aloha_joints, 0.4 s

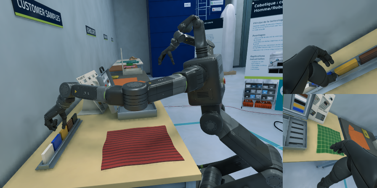R joints -9 110 59 130 -79 85 -124, 360 -270 1094, 0 0 -100, 100 0 0, 96, tips 15 -12 123, 21 106 124, 4 106 125, -13 107 122, -28 104 102. L joints 92 67 -78 63 74 -58 33, 608 576 890, 8 -13 -99, -85 -52 0, 26, tips 15 -27 124, 23 -68 126, 7 -67 125, -10 -40 66, -21 -39 59. Torso joints 201. Base. Camera -142 1075 1245, 47 -84 -26, -88 -47 -7
[1.597, 1.166, -1.369, 1.098, 1.289, -1.005, 0.577, 0.27, 0.015, -0.027, 0.124, 0.023, -0.068, 0.126, 0.007, -0.067, 0.125, -0.010, -0.040, 0.066, -0.021, -0.039, 0.059, -0.150, 1.918, 1.028, 2.266, -1.371, 1.490, -2.163, 1.00, 0.015, -0.012, 0.123, 0.021, 0.106, 0.124, 0.004, 0.106, 0.125, -0.013, 0.107, 0.122, -0.028, 0.104, 0.102, 0.201, 0.000, 0.000, 0.000]

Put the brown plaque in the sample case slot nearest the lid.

[1.635, 1.020, -1.415, 1.105, 1.243, -0.995, 0.780, 0.29, 0.015, -0.025, 0.124, 0.023, -0.068, 0.126, 0.007, -0.068, 0.126, -0.010, -0.040, 0.066, -0.021, -0.039, 0.060, -0.150, 1.918, 1.028, 2.266, -1.371, 1.490, -2.163, 1.00, 0.015, -0.012, 0.123, 0.021, 0.106, 0.124, 0.004, 0.106, 0.125, -0.013, 0.107, 0.122, -0.028, 0.104, 0.102, 0.201, 0.000, 0.000, 0.000]
